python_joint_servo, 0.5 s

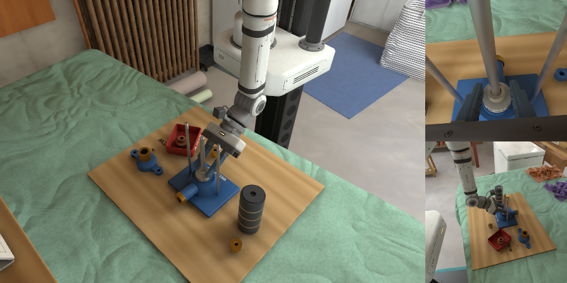R joints -45 51 130 37 -55 1, 498 288 883, 81 12 -58, 14 -99 -1, 37. Torso joints 591. Camera 814 734 1538, -43 -56 -71, -79 61 0
arm.servo_j([-0.793, 0.891, 2.265, 0.642, -0.967, 0.018])
arm.gripper.move(0.037)
torso.move(0.591)

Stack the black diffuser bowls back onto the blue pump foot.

arm.servo_j([-0.888, 0.797, 2.397, 0.720, -0.995, 0.050])
arm.gripper.move(0.071)
